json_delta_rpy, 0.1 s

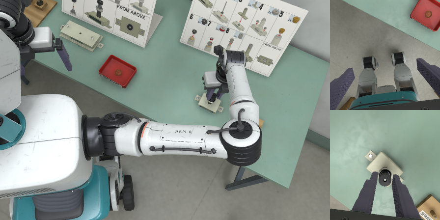R 234 -600 87, 0 0 -100, 0 -100 0, 30. L 302 -38 285, 0 0 -100, 0 -100 0, 128. Base. Camera -147 -298 1044, 34 -10 -94, -14 -99 6

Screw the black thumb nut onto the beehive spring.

{"right": {"rotation": {"roll": 0.0, "pitch": 0.0, "yaw": 0.8}, "grip": 0.30}}
